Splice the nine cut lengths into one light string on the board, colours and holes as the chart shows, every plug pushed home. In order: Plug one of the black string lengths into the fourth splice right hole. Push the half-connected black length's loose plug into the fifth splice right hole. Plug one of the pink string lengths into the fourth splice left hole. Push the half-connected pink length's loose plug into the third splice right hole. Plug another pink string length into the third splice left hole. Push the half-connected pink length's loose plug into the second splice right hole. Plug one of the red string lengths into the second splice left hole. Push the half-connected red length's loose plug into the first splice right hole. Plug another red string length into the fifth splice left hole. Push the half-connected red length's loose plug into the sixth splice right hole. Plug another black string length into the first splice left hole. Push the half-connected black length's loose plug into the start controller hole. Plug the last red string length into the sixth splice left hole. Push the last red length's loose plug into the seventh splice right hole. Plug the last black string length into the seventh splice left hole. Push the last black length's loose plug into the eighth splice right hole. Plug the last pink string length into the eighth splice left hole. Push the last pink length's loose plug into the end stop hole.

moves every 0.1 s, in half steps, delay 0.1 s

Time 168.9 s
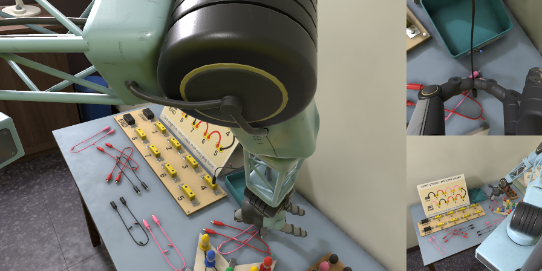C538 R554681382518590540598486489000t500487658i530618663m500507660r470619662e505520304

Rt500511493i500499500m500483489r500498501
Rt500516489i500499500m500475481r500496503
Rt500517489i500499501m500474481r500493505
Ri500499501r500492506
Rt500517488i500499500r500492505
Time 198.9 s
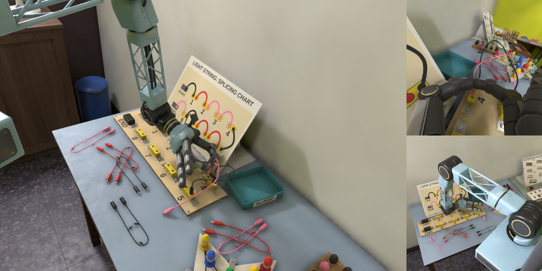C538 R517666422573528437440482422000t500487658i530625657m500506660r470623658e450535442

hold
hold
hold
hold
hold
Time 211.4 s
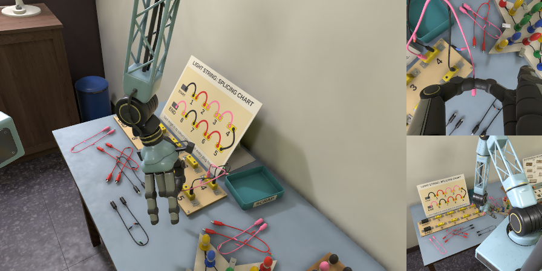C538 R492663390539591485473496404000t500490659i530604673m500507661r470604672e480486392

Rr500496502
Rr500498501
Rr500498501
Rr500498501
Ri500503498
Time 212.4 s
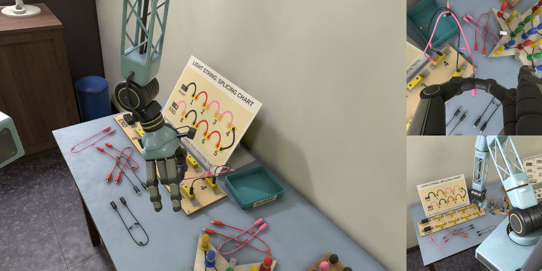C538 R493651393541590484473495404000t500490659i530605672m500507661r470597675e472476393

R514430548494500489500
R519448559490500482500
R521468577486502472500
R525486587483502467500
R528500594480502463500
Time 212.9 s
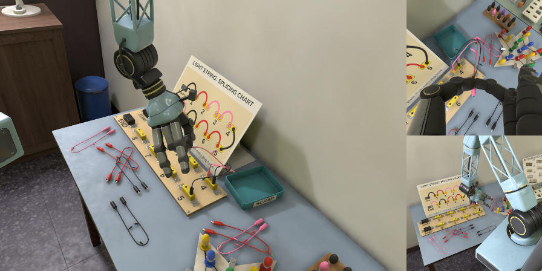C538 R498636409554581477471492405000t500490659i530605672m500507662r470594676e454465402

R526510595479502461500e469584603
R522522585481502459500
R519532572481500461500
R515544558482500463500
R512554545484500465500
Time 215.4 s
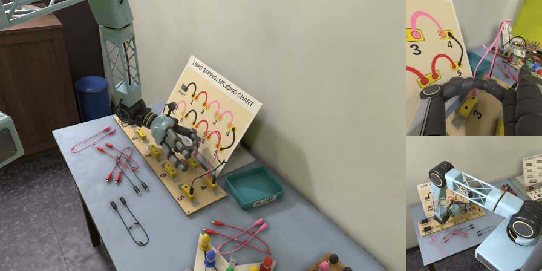C538 R504665441588522457460483410000t500490659i530605672m500507662r470594676e435536450

R500500500
hold
hold
hold
hold
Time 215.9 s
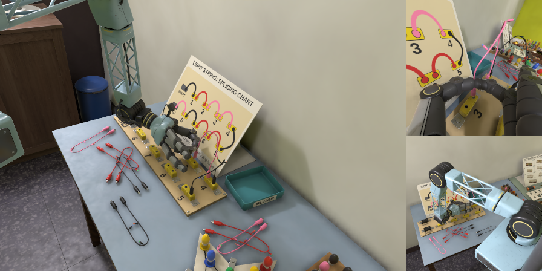C538 R504665441588522458460483410000t500490659i530605672m500507662r470594676e434536450

R502502498
R503506497
R503508497
R503506497
R503504497
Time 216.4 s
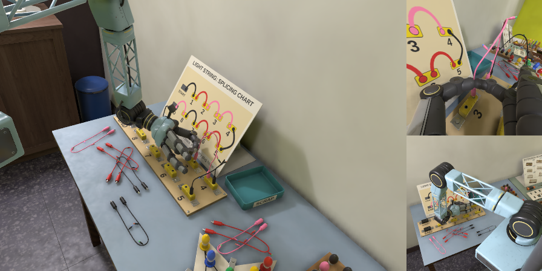C538 R505666440588522458460483410000t500490659i530605672m500507662r470594676e435537450

R502506498
R500506498
R497504497
R495502495
R492502493
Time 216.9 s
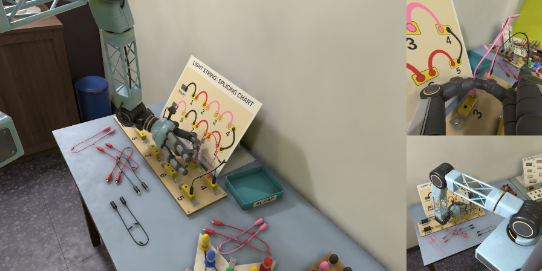C538 R505667440588522458460484410000t500490659i530605672m500507662r470594676e435538450

R491502496
R491504496
R490504494
R493508495
R498510498
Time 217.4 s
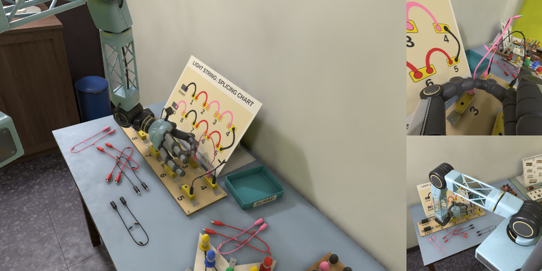C538 R503668438588522458460484410000t500490659i530605672m500507662r470594676e434538450

R500514498
R500514498
R500514498
R500514498
R500512498
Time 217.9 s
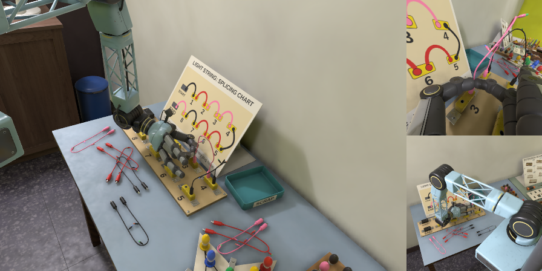C538 R503669438588522458460484410000t500490659i530605672m500507662r470594676e434540450

R500516498
R500518498
R500500498
hold
hold
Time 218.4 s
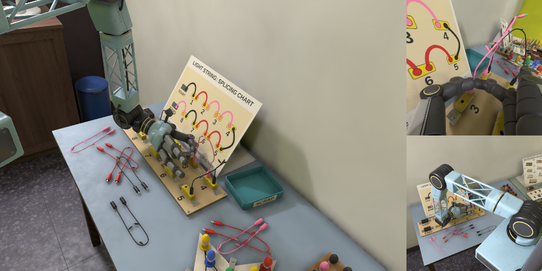C538 R503669438588522458460484410000t500490659i530605672m500507662r470594676e434540450

hold
R500502500
hold
R498502498t500517488i500504497m500472479r500502499
Rt500508492i500505496m500484487r500512494
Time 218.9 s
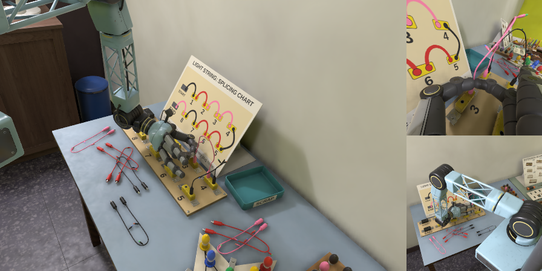C538 R503669438588522458460484410000t500490659i530605672m500507662r470594676e434540450

Rt500495497i500512491m500503496r500522487
Rt500489499i500520484m500512498r500522487
Rt500488500i500520484m500514500r500516489
Ri500515488r500510492
Rt500496501m500504501r500508494
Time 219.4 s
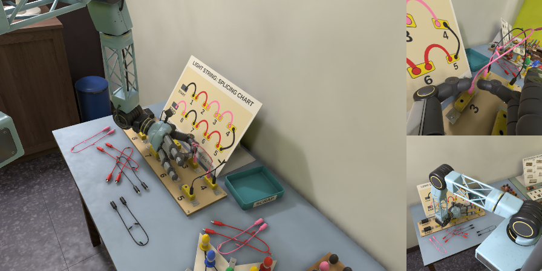C538 R503670438588522458460484410014t500480658i530619662m500518660r470618662e434540450

Rt500499500
Ri500501499
hold
R500498500
R497494503
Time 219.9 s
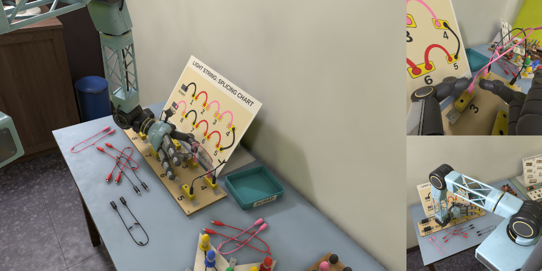C538 R503669438588522458460483410018t500478658i530625657m500520660r470625657e434540450

R489490504
R481484508
R477476509
R478462511
R478450511
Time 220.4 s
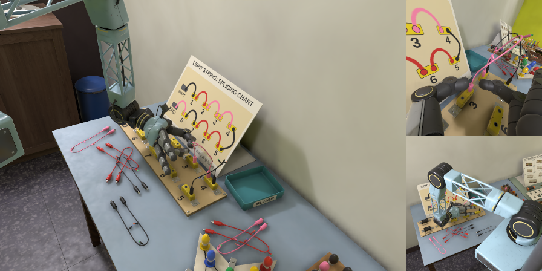C538 R499665440588522458461483410018t500478658i530625657m500520660r470625657e432536451

R477444509
R483448508
R491470504
hold
hold
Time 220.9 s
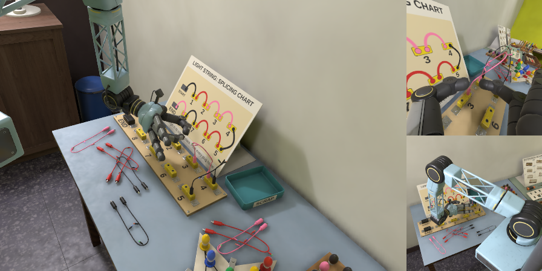C538 R494653442588522458461484409018t500478658i530625657m500520660r470625657e429524450

hold
R496474480483494516500
R492446461466486532500
R488432453461484537500
R488436453461482537500
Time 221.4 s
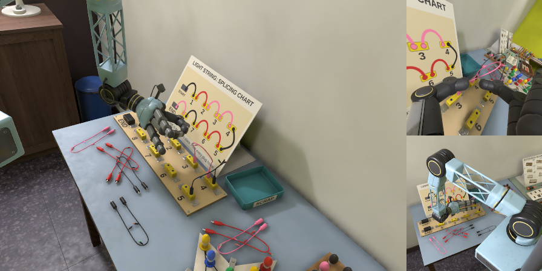C538 R493646437587529460471464412018t500478658i530625657m500520660r470625657e431515447

R488438455461480537500
R490438453461480537500
R494442454463478537500
R499452457462476535500
R508464459464474534500
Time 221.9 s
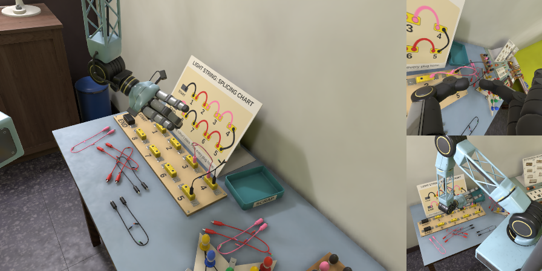C538 R490630425582545465508430429018t500478658i530625657m500520660r470625657e435487434

R516474460464474534500
R525486462464472534500
R529494465466468532500
R533496464468466531500
R533498462468466531500
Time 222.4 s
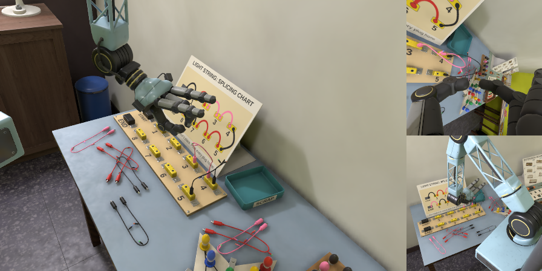C538 R496626415575558470548420464018t500478658i530625657m500520660r470625657e440472420

R531498463470464531500
R531498465470462531500
R533496464472462531500
R533496462473460528500
R533498462473458528500
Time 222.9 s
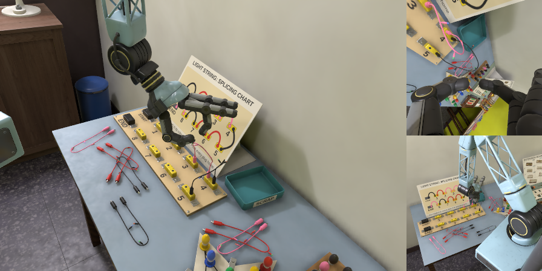C538 R504626405566571476575434508018t500478658i530625657m500520660r470625657e446463407

R531498465475456528500
R531498465477456525500e519476453
R533496462479456525500
R533498462479454525500
R533498464480452523500
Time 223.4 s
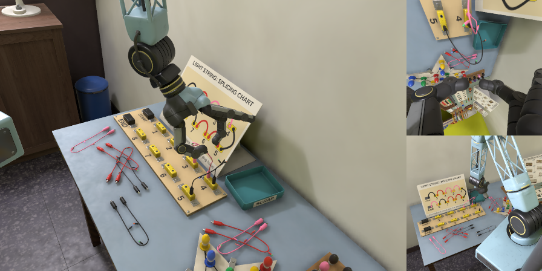C538 R513626395555582484575460553018t500478658i530625657m500520660r470625657e450457395

R533498464482452522500
R533498462482450522500
R533498462484450520500
R533498462486450519500
R533498464488448519500
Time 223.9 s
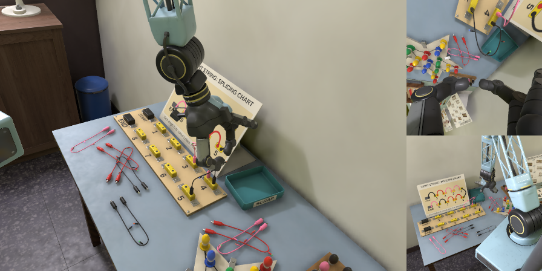C538 R521626385543590493545486588018t500478658i530625657m500520660r470625657e453454387

R533500464489448517500
R536508466491448516500
R537518472491448516500
R541534479493448514500
R542550487494450511500
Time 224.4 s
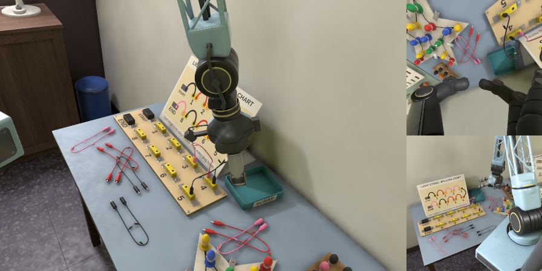C538 R530629377529596501497499600018t500478658i530625657m500520660r470625657e464455372

R547568490498448511500
R552582495498446511500
R554590496500446510500e588588432
R553592501502446510500e583596431
R549590500504448507500
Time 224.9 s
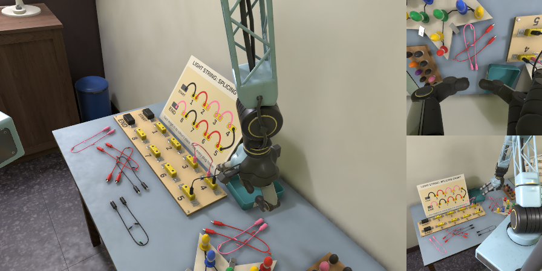C538 R544650375516598510449500586018t500478658i530625657m500520660r470625657e486473356

R545588499505454505500
R535586499505464503500
R524580499504474501500
R513554501502486500500
hold
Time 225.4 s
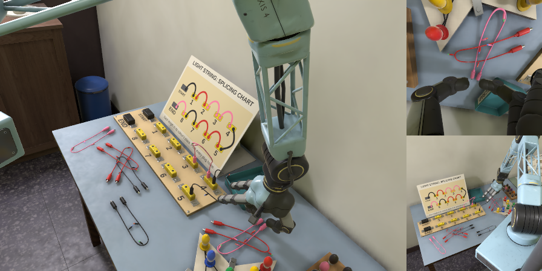C538 R553672375506598516422494562018t500478658i530625657m500520660r470625657e502498341

hold
hold
R500502498
hold
hold
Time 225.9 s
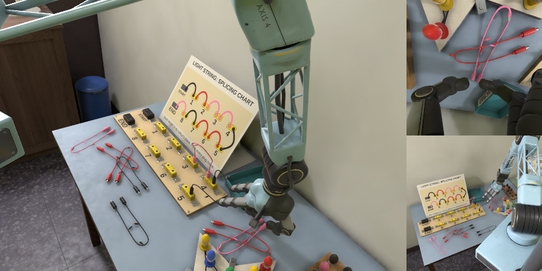C538 R553673375507598516422495562018t500478658i530625657m500520660r470625657e503501341

hold
hold
R494524501500498500500
R489548504502496500500
R491552504
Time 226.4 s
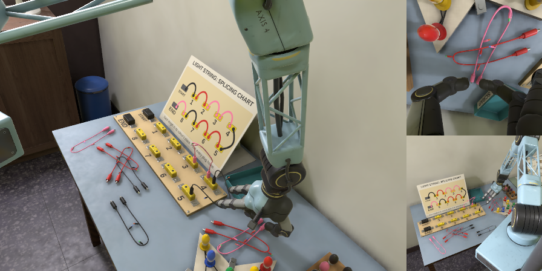C538 R552677375506598517421495561018t500478658i530625657m500520660r470625657e504503341

R496542501i500499500
R498532500500500500500
R498526498
R502514498
hold
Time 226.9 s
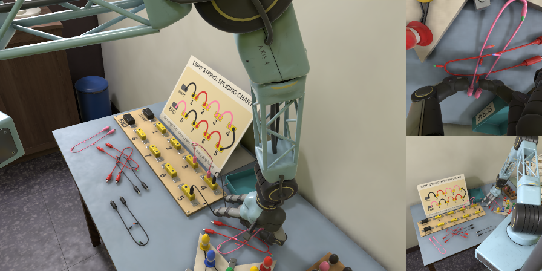C538 R551687376506598517421494561018t500478658i530625655m500520660r470625657e507512340

Ri500498502
hold
Ri500498503
R500502500
R500504500t500501501i500497503
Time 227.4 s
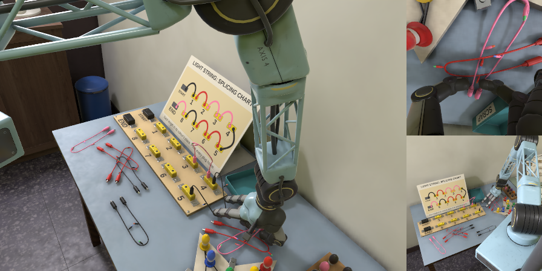C538 R551687376506598517421494561018t500478658i530626655m500520660r470625657e507512340

hold
R500504500m500499500
Ri500497502
hold
hold
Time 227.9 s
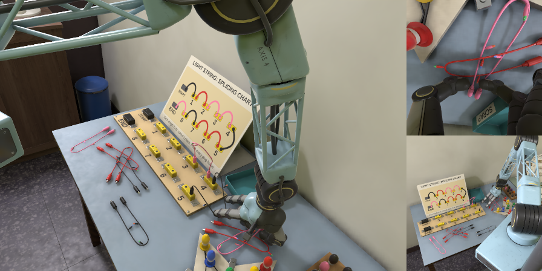C538 R552687376506598517421494561017t500479658i530624657m500520660r470625657e507513340

Rt500499501i500498502
hold
hold
R503504503t500503500i500500501m500496500
R503504505t500504500m500495500
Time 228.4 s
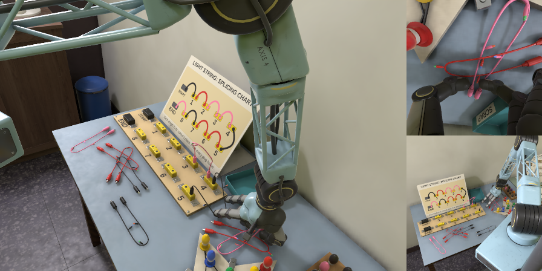C538 R552687376506598517421494561017t500479658i530624657m500519660r470625657e507512340

R503504505t500504500m500495500
R503504503t500504500i500499501m500495500
Rm500495500
Rt500503500
Rt500503500i500499501m500496500
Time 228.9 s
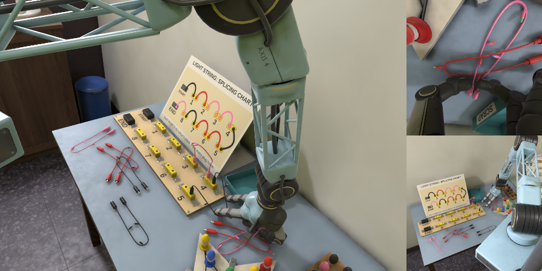C538 R552687377506598517421494561005t500484657i530626656m500513660r470625657e507513341

Rt500503501m500496501
Rt500504501m500496501
R500502500t500504500m500501500
R500492500t500504500
R500480500t500499500m500499500
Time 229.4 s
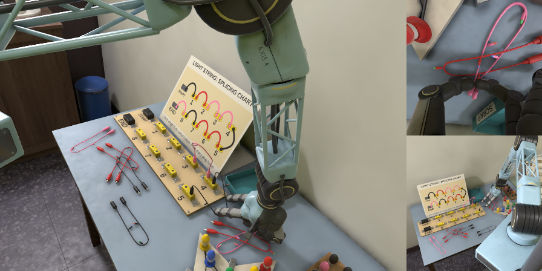C538 R552686377506598517421494561000t500489658i530626656m500511660r470625657e507513341

R500460500t500502498i500497502m500493497r500498501
R500446500i500496504r500496503
R500434502t500503498i500494505m500493497r500494505
R498434500t500504498i500493506m500493497r500494505
R500456500t500504497i500495504m500492496r500494505
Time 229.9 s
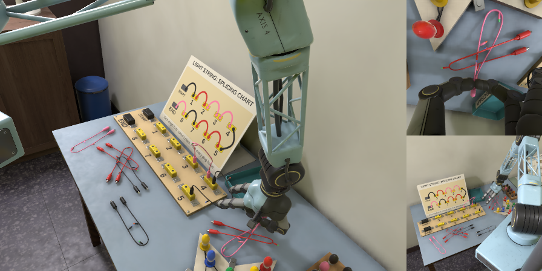C538 R552673377507598517421495561000t500489658i530620661m500509659r470620660e504503340

Rt500505497i500495503r500494504
R500500502t500506497i500497502m500491495r500495504
Rt500506496i500496503m500490494r500496503
R500498500t500507496i500497503m500489494r500497502
Ri500496503r500497502
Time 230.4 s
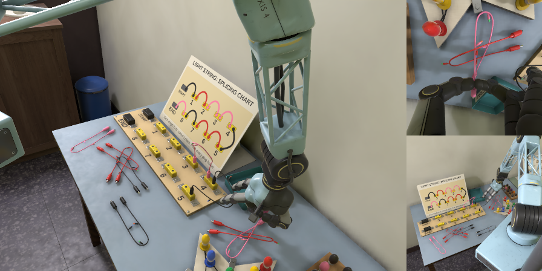C538 R552670377506598517421494561000t500489658i530614666m500509659r470613666e502498340

Rt500508495m500488493
Ri500500499m500487492r500498501
Rt500509495i500499500r500498501
Ri500497502m500486492r500497502
Rt500509494i500492505m500485491r500494504
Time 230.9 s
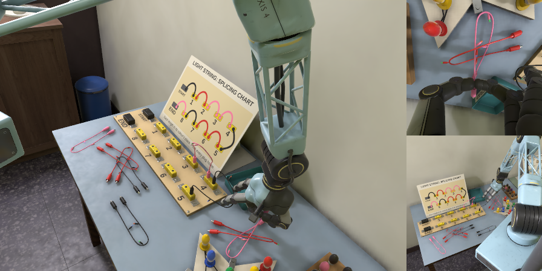C538 R552670377506598517421494561000t500489658i530610668m500509659r470609669e502498339

Rt500508495i500492505m500488493r500492505
Ri500492505r500492505
Ri500493504r500494503
Rr500495502
hold
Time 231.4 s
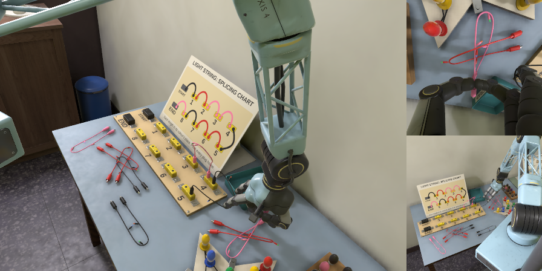C538 R552670377506598517421494561000t500489658i530600674m500509660r470599674e502498339

Ri500498501r500496501
Rr500497501
Ri500498500
hold
Ri500498500
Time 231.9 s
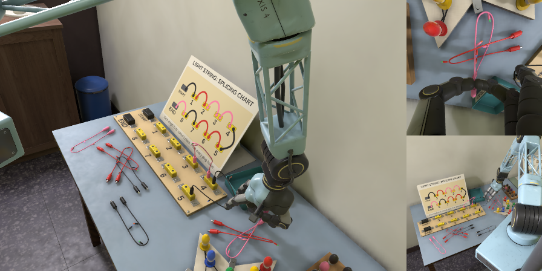C538 R552670377506598517421494561000t500489658i530596676m500509660r470595676e502498339

hold
Ri500499501
hold
hold
hold
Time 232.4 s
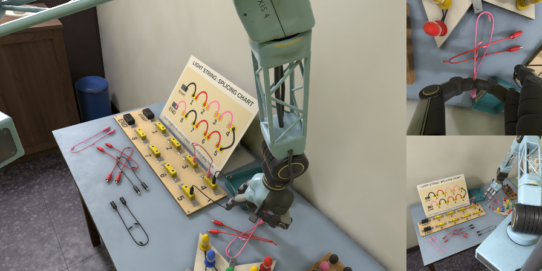C538 R552670377506598517421494561000t500489658i530595676m500509660r470595676e502498339

hold
hold
hold
hold
hold
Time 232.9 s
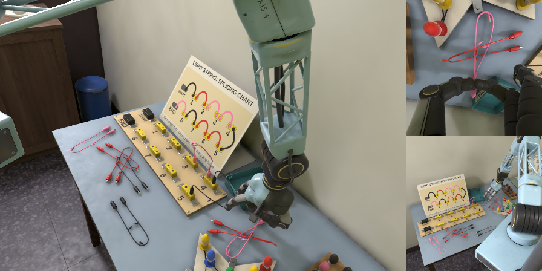C538 R552670377506598517421494561000t500489658i530595676m500509660r470595676e502498339

hold
hold
hold
hold
hold
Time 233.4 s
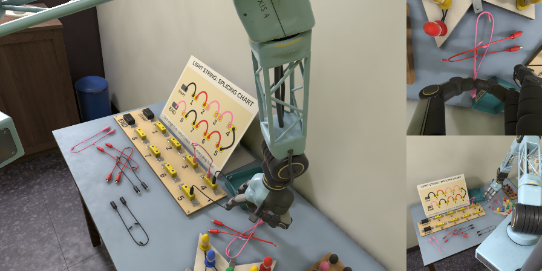C538 R552670377506598517421494561000t500489658i530595677m500509660r470595676e502498339

hold
R500454498
R499410494
R494390493m500486492e458414495
R492394493t500510494m500484490
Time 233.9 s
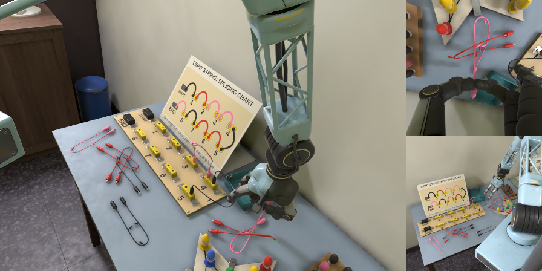C538 R552657376507598517421495561000t500489658i530595677m500509660r470595676e499490338

R491396496t500512492m500481488
R486394493m500480487
R482392494t500510494i500503499m500484490r500503499
R482394494t500508495i500506497m500487492r500506497
R482396494t500506497i500509495m500491495r500509496e437430493
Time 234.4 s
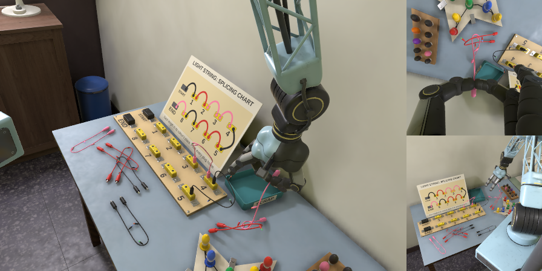C538 R548625374507598517421495561000t500489658i530597676m500508660r470597675e481464335

R482394494t500504498i500511494m500494497r500511494
R483394496t500503498i500512493m500495497r500512493
R482394494t500504498i500510494m500494497r500510494
R484394493t500505497m500493496
R485402495m500492496
